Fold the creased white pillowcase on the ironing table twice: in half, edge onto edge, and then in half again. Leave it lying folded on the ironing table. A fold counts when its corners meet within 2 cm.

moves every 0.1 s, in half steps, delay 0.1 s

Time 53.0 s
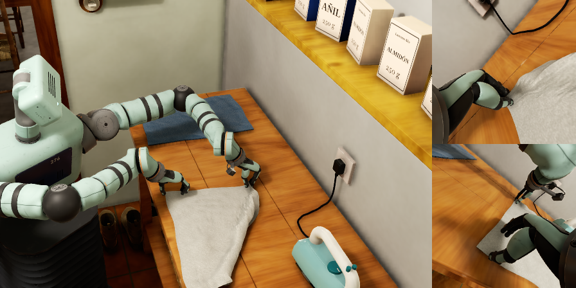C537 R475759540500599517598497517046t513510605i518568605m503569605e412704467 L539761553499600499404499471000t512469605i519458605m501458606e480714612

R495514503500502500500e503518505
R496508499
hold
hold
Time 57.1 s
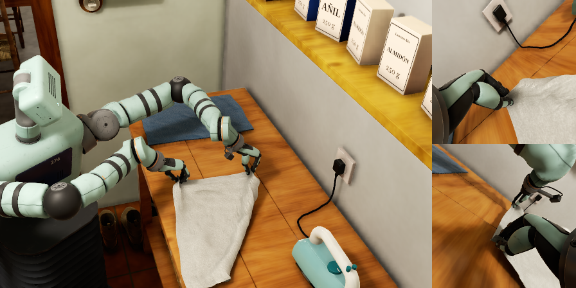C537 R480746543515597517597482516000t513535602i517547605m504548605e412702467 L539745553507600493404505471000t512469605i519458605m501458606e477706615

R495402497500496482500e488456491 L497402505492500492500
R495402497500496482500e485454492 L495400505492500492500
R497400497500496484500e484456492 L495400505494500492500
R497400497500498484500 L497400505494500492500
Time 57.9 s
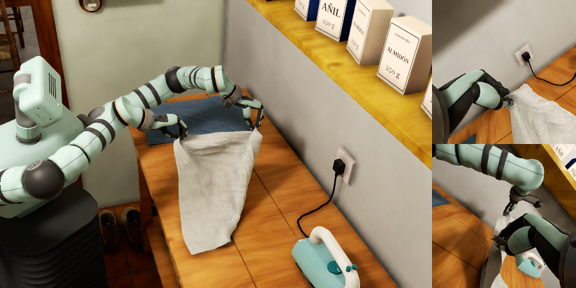C537 R480703541539590519588457521000t513535602i517547605m504548605e405682463 L539702555520596482406514470000t512469605i519458605m502458606e475697615

R497402495500498484500 L497402505492500490500
R497404497500496482500 L497404503492500490500
R495408497500496482500 L497408503494500490500
R495414497500498482500e486474507 L495414503494500490500
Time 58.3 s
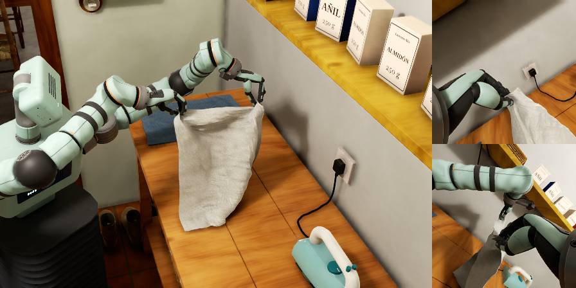C537 R480681541550584520581446523000t513535602i517547605m504548604e402675464 L539681556526593476407518469000t512469605i519458605m502458606e480696607

R495422497500498482500 L493422502492500490500
R494430499500496482500 L495430503492500490500
R496442499500496482500 L496442501494500490500
R496454499502498484500 L496454499494500490500
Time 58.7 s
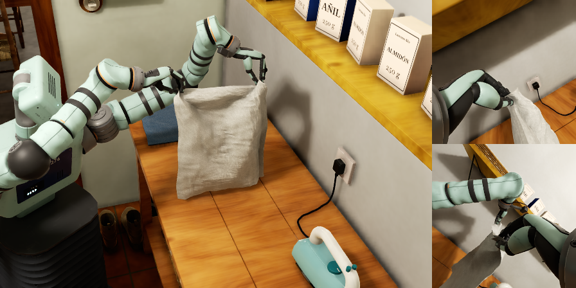C537 R480663540560577521573436524000t513535602i517547605m504548604e399669466 L539663557532590471408523469000t512469605i519459605m502458606e482691598

R496468499501498488500 L496468499494500492500
R496480499500498490500 L496478501495500495500
R496488499 L496488501
hold
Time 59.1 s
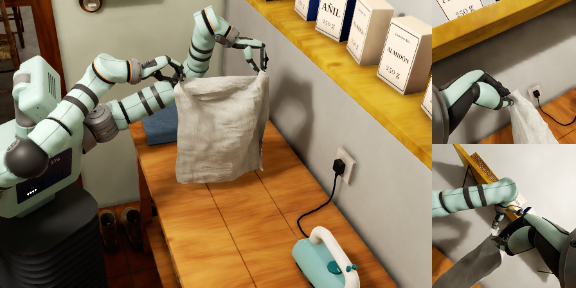C537 R480656540567570522566429525000t513535602i517547605m504548604e398669465 L539656557537587467409526468000t512469605i518459605m502458606e482688595

hold
hold
hold
hold
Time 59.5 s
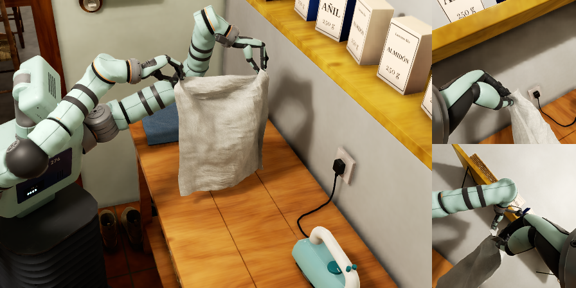C537 R480656540568570523565429525000t513535602i517547605m504548604e398669465 L539656557537587467409526468000t512469605i518459605m502458606e482688595

hold
hold
hold
hold
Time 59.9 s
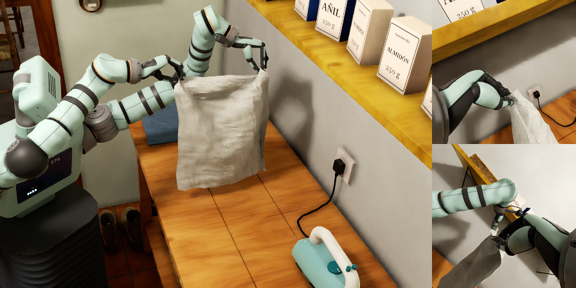C537 R480656540568570523565429525000t513535602i517547605m504548604e398669465 L539656557537587467409526468000t512469605i518459605m502458606e482688595

hold
hold
hold
hold
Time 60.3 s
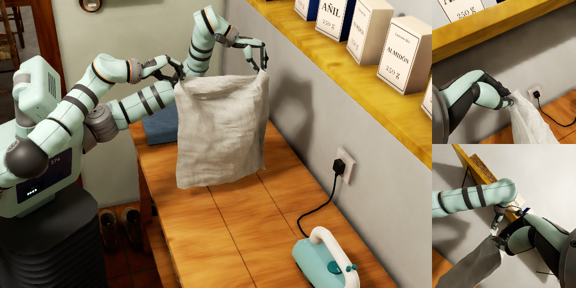C537 R480656540568570523565429525000t513535602i517547605m504548604e398669465 L539656557537587467409526468000t512469605i518459605m502458606e482688595

hold
hold
hold
hold
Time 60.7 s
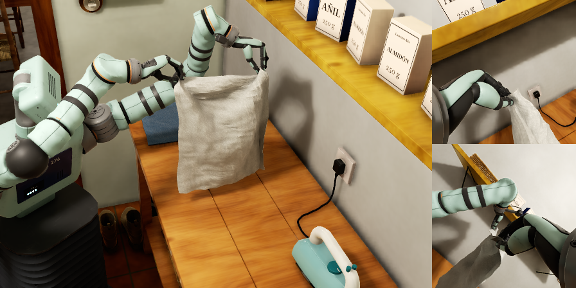C537 R480656540568570523565429525000t513535602i517547605m504548604e398669465 L539656557537587467409526468000t512469605i518459605m502458606e482688595

hold
hold
hold
hold
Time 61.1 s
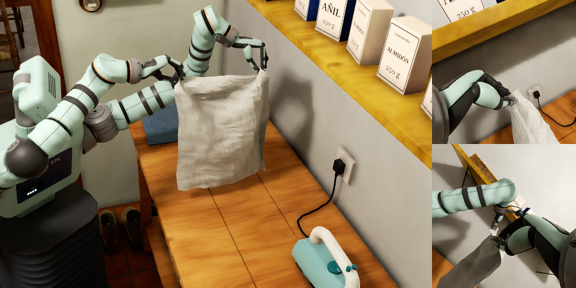C537 R480656540568570523565429525000t513535602i517547605m504548604e398669465 L539656557537587467409526468000t512469605i518459605m502458606e482688595

hold
hold
hold
hold
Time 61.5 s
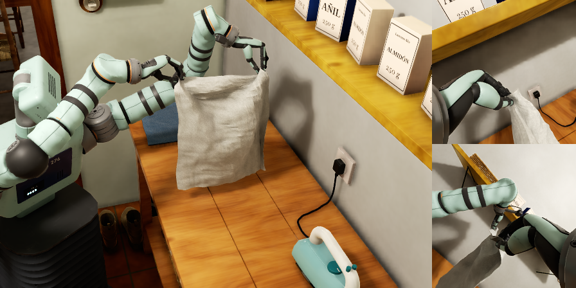C537 R480656540568570523565429525000t513535602i517547605m504548604e398669465 L539656557537587467409526468000t512469605i518459605m502458606e482688595

hold
hold
hold
hold
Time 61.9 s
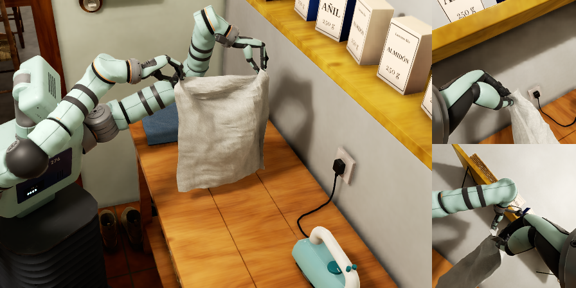C537 R480656540568570523565429525000t513535602i517547605m504548604e398669465 L539656557537587467409526468000t512469605i518459605m502458606e482688595

R496502499500500502500 L496500499
R497510495499500504500 L497508495502500500500
R499518489499500506500 L499518489501500502500
R502526484500500508500 L500526482503500503500
R504534476500500510500 L502534474503500503500
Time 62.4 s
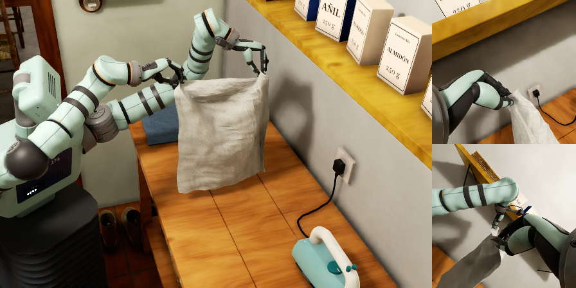C537 R481659539566572522567431526000t513535602i517547605m504548604e398670464 L540659556536587468409526468000t512469605i518459605m502458606e482690596

R506540468500500510500 L506540468503500505500
R507544463500500510500 L507544463503500505500
R508548459499500512500 L506546458503500503500
R509548457499500512500 L507546456503502503500
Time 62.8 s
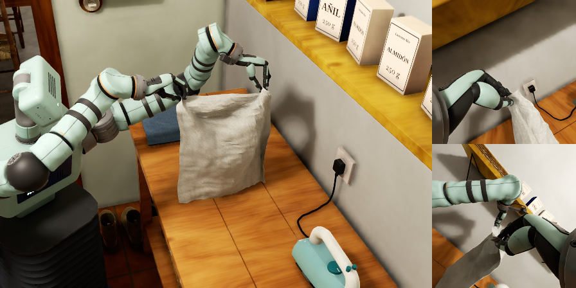C537 R483668532560577522573436526000t513535602i517547605m504548604e399674459 L542668549534589470408524468000t512469605i518459605m502458606e484693596

R509550457498500510500 L509548457503500505500
R511550455498500510500e501528471 L509550457503500505500
R511550455500500510500e499524473 L509550457503500503500
R509548457500500510500e500530473 L509548455503500503500
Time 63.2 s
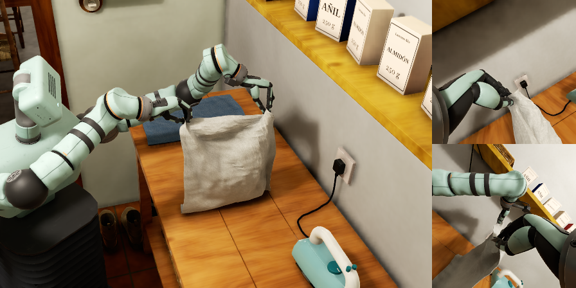C537 R486680522553582521578443526000t513535602i517547605m504548604e399680452 L544680539531591473407522469000t512469605i518459605m502458606e486697593

R509550455499500512500e500532475 L509548455503500505500
R511550457499500512500e500534477 L509550455503500505500
R511550457500500510500t500504499 L509550457503500503500
R509550457498500510500 L508550459503502503500e510530467
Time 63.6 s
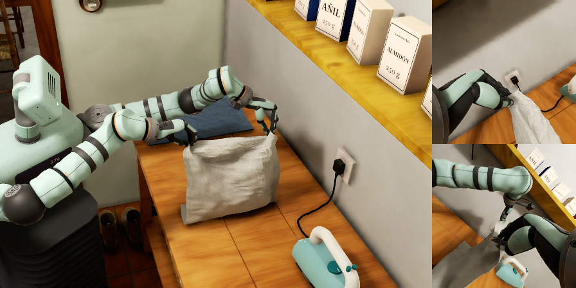C537 R488692512546586521582450527000t513535602i517547605m504548604e399687446 L547692529528593475407520469000t512469605i518459605m502458606e488702587

R509550457498500510500 L508550459503502503500e512532462
R510552459500500510500i500495498 L509550457503500503500
R510552459500502510500m500499499 L508552459503500503500
R508548461500502510500 L506548460503500503500
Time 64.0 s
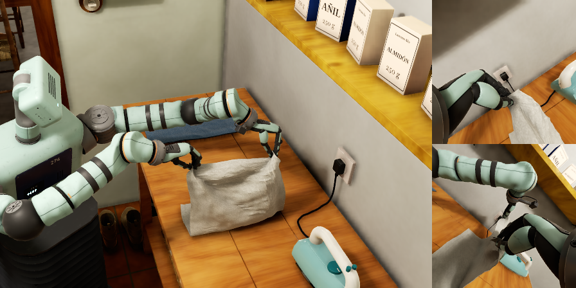C537 R491705503539590521586456527000t513535603i518547605m504548605e399694441 L550705520525594478406518471000t512469605i518459605m502458606e490708580

R507546465500500510500 L505546464503500505500
R506542468500500510500 L506542467
R505536470498500510500 L505536470501500502500
R506530477498500510500 L504530476503500503500
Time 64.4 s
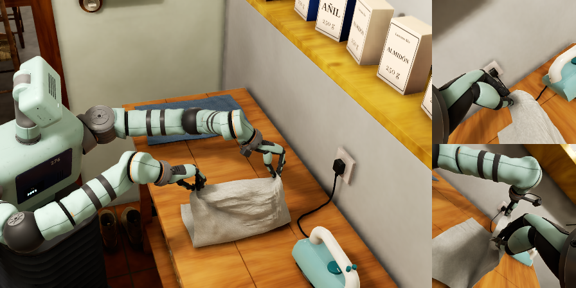C537 R494716495532593520589464527000t513535603i518547605m504548604e399700439 L552716511522595480406516471000t512469605i518459605m502458606e491713574

R502524482500500510500 L501524480503500503500
R501516486500500508500 L499514487503500503500
R500508492499500506500 L498506493
hold
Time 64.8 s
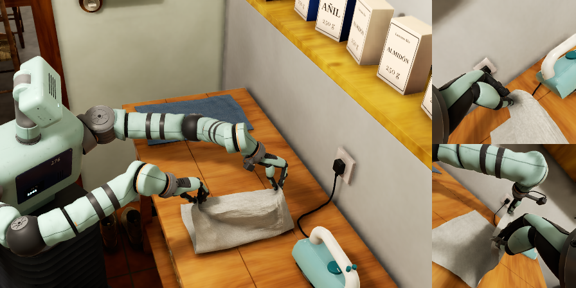C537 R495722490525595520592470527000t513535603i518547605m504548604e400703440 L554723507519597483405514471000t512469605i518459605m502458606e491715569

hold
hold
L496496499
hold
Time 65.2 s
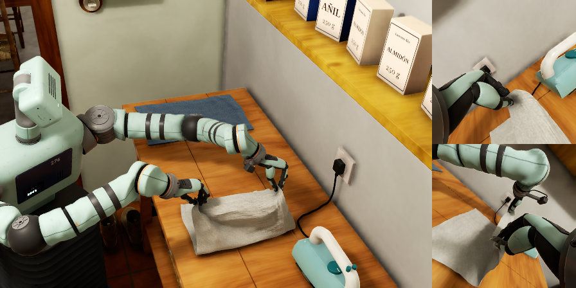C537 R495723490523595519592472527000t513535603i518547605m504548604e400703440 L554723507519597483405514471000t512469605i518459605m502458606e491715569

hold
hold
hold
hold
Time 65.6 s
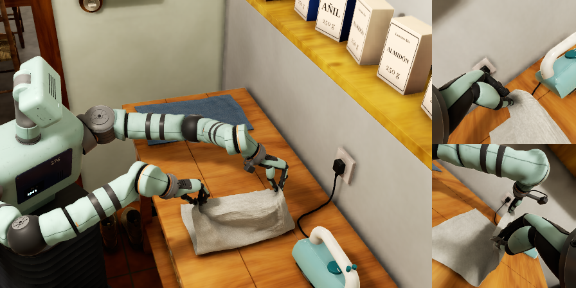C537 R495723490524595519592472527000t513535603i518547605m504548604e400703440 L554723507519597483405514471000t512469605i518459605m502458606e491715569

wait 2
R494504507500500502500 L496502507501500502500
R494514515501500504500 L496512516503500505500
R497524528500500506500 L495524528505500505500
R496536540500500508500 L494536540507500506500
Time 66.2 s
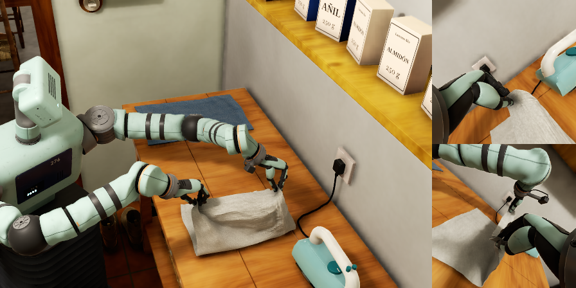C537 R495725491522596519592473527000t513535603i518547605m504548604e401703441 L554725508517597484405512472000t512469605i518459605m502458606e491716570

R495544546498500510500 L495544546506500508500
R496548549498500510500 L496546549506500508500
R496550549500500508500e519514532 L496548549506500508500
R496550550500500508500 L496550549506500508500
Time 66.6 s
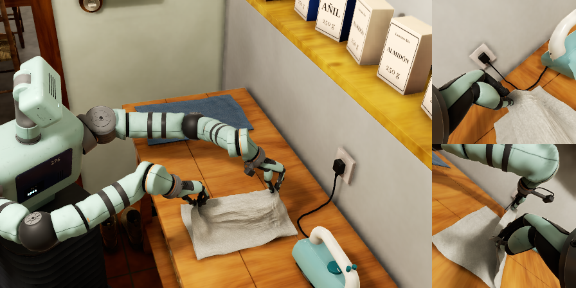C537 R495735501515597518594480528000t513535603i518547605m504548604e404706446 L553735518512599488404509472000t512469605i518459605m502458606e491719579

R494548550500500508500 L496548550507500506500
R493546552500500510500 L497544553507500506500
R493538552500500510500 L494538550506500508500
R492530549498500508500 L492530549506500508500
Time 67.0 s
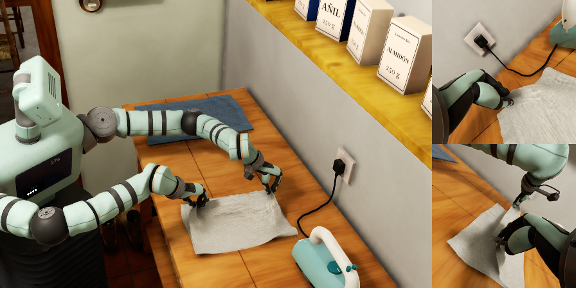C537 R494747513508598518595487528000t513535603i518547605m504548604e409709454 L553747529508599493404506473000t512469605i518459605m502458606e489723589

R489520545498500508500 L491518545506500508500
R488510538500500508500 L490510539506500508500
R491504527500500506500 L489504526505500505500
R494500515500500506500 L492498515503500505500
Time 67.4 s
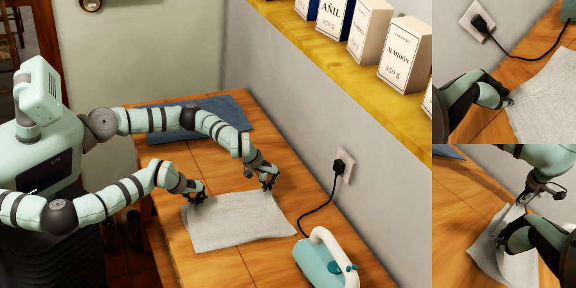C537 R492752523501598518596494528000t513535603i518547605m504549604e411711462 L551753540502600498404501473000t512469605i519459605m502458606e487722596

R494498507 L496498507
L498496501502498500500
hold
L496496499500500500500
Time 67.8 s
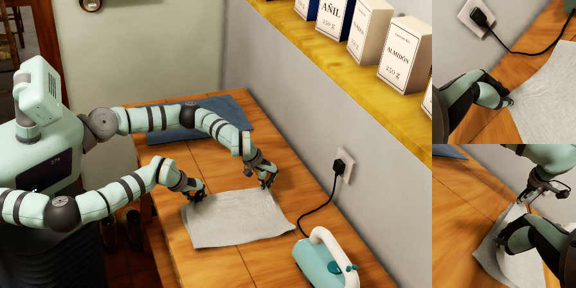C537 R492753525498598518596497528000t513535603i518547605m504549604e412711464 L551753542499600500404499472000t512469605i519459605m502458606e487722597

L496496501
R496496501
hold
hold
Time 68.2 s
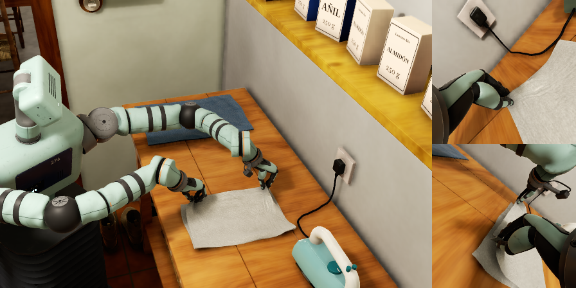C537 R492753525498598518596497528000t513535603i518547605m504549604e412711464 L551753542499600500404499472000t512469605i519459605m502458606e487722597

Rt500501499i500498499m500501500 Lt503479492i498512495m502506496
Rt500491502i500507501m500508502 Lt501495497i499496500m502494499
Rt499479502i500518501m500517501 Lt501514500i500479501m501482500
Rt500477502i500521501m500517501 Lt502521500i502475501m501478500
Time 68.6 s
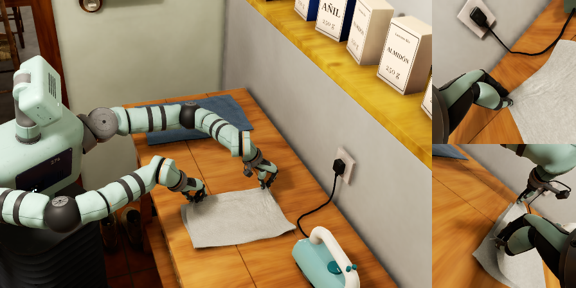C537 R492753525498598518596497528008t513531604i518550605m504553605e412711464 L551753542499600500404499472001t511469605i516457606m503455606e487722597

Ri500515500m500513500 Lt501523500i501480499m501483500
Lt500513499i501487498m501488499
Lt500505499
hold
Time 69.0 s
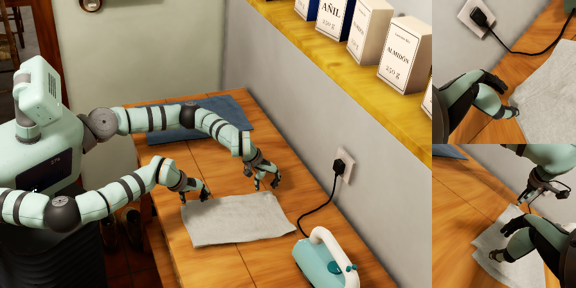C537 R492753525498598518596497528045t513511605i518568606m504568606e412711464 L551753542499600500404499472044t513490604i518433605m504434606e487722597

Li500499500
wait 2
Lt500499500
R498494500 L498494500
R498492500 L498492500
R496490501498500500500 L496488499500504500500
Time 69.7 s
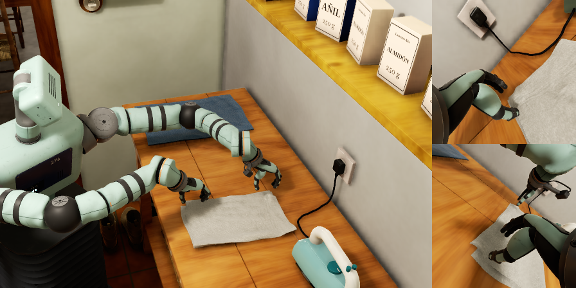C537 R492753525498598518596497528046t513511605i518569605m504569606e412711464 L551753542499600500404499472046t513490604i518431605m504432605e487722597

R496490501 L494484500500510500500
R496486499496500499500 L488480499500518498500
R497482495492502498500 L480478497500528498500
R497478489493502496500 L469476492500534500500
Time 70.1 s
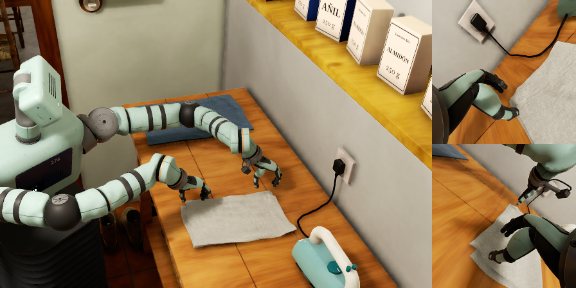C537 R492751525498599516596497528046t513511605i518569605m504569606e412709465 L550750542500600500402500480046t513490604i518431605m504432605e486721599

R498476483493500496500 L459476490500534500500
R500478475492500498500 L450480487500534500500
R503482470492500498500 L443484488500534502500
R504484466492500498500 L441486487500534502500
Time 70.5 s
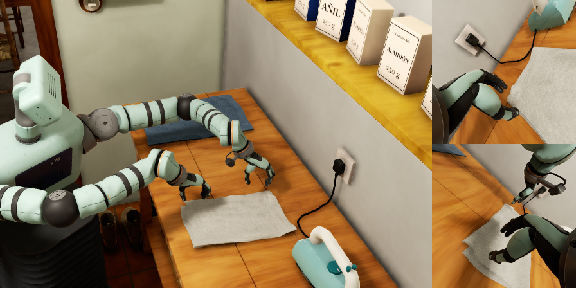C537 R493747521500600510596497527046t513511605i518569605m504569606e412706464 L542746539500600500400500506046t513490604i518431605m504432605e483717606

R502488466490502498500 L440490485498534500500
R502492466490502498500 L438492485498534501500
R502494466492500498500 L439494487500534502500
R503496464492500498500 L440496485500534500500
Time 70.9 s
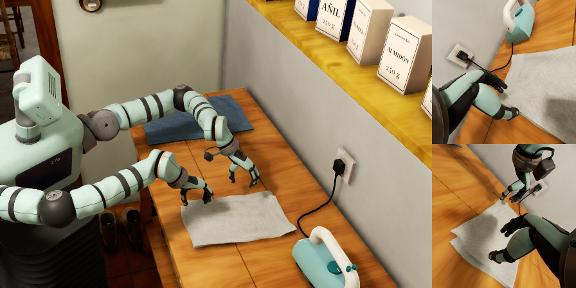C537 R494745513502600503596497527046t513511605i518569605m504569606e411704461 L529745536500600500405500532046t513490604i518431605m504432605e479713613

R503498464492500498500 L440498485500536500500
R503498464492500498500 L437500486500536502500
R502500466490502498500 L437500486500534502500
R502502466490502498500 L439500487500534502500
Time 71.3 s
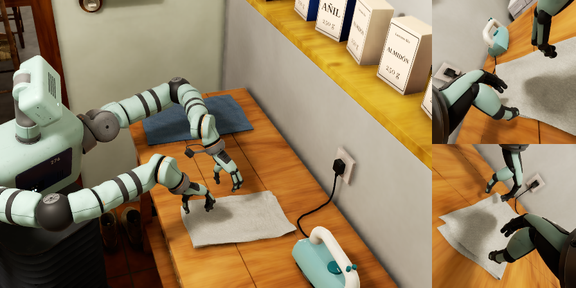C537 R496745505503600497596498527046t513511605i518569605m504569606e410704459 L516745533500600500417500556046t513490604i518431605m504432605e475708618

R504504466493500496500 L439504487500534502500
R504508466493500496500 L440506485500534500500
R502510466492502498500 L442506485498534500500
R502510467492502498500e497500495 L443508488498534501500
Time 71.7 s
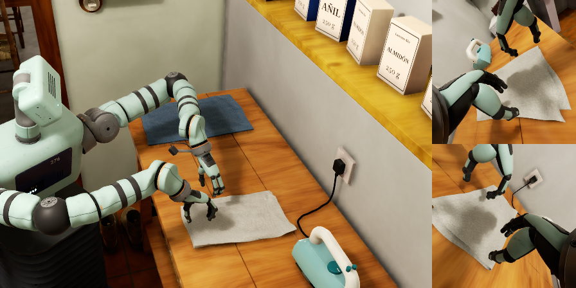C537 R497747497505599491596497527046t513511605i518569605m504569606e409705456 L503747530501600500435500576046t513490604i518431605m504432605e473705620

R502510474490500498500 L447510491500534502500
R501512480490500498500 L455512491500534500500
R500514484492500498500 L463514493500534500500
R499510487494500499500 L472512495500530500500
